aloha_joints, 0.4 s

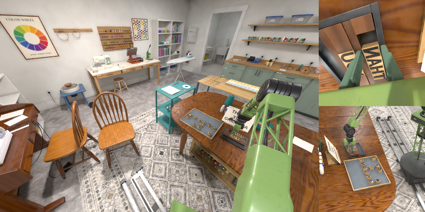R joints 12 61 85 0 34 -80, 964 -199 21, 0 0 -100, 93 -38 0, 40. Torso joints 702. Base. Camera 21 228 878, 75 31 -59, 38 -93 0
[0.217, 1.064, 1.476, 0.003, 0.598, -1.404, 0.38, 0.702, 0.000, 0.000, 0.000]

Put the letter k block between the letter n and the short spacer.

[0.210, 1.040, 1.490, 0.002, 0.608, -1.397, 0.38, 0.702, 0.000, 0.000, 0.000]
